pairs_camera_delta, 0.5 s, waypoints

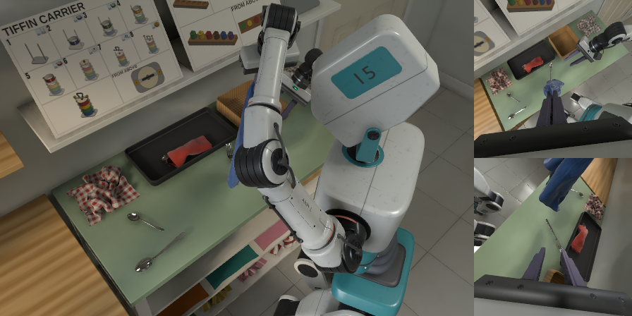R 114 -134 1453, -55 70 46, -80 -60 -4, 40. L 59 -177 1079, -11 40 91, 96 -21 20, 2. Base. Camera 1942, 0 -67 -74

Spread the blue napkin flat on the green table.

R: position x=-2 y=+4 z=-3 rotation rx=+5.2 ry=-0.6 rz=-5.8 | L: position x=+15 y=+17 z=+29 rotation rx=+0.0 ry=+0.2 rz=+0.0 grip=+1
